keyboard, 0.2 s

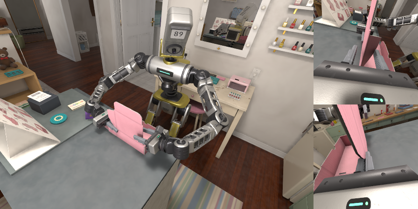R -165 609 578, 79 24 -56, -58 1 -82, 3. L -34 539 492, -78 26 56, 58 0 81, 50. Base. Camera 670, 4 60 80, 100 -7 0

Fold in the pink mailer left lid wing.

R> x2 L> d24 r2 s6 k1 l1 x1
